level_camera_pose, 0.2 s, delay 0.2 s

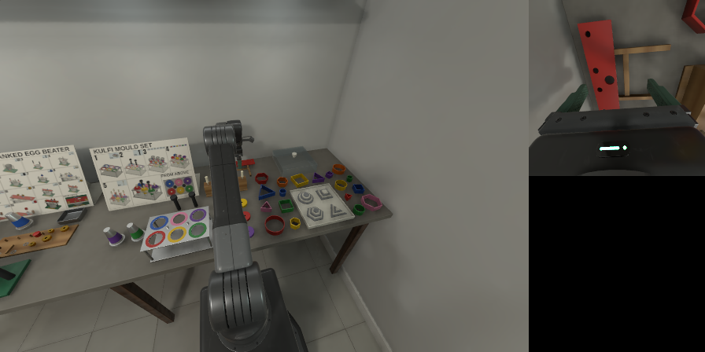R -159 628 883, -2 100 6, 25 7 -97, 110. Base. Camera 685, 0 65 76, 100 0 0
R460657471498600506525507403110 B500500500

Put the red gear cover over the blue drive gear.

R460665473498600506525507403110
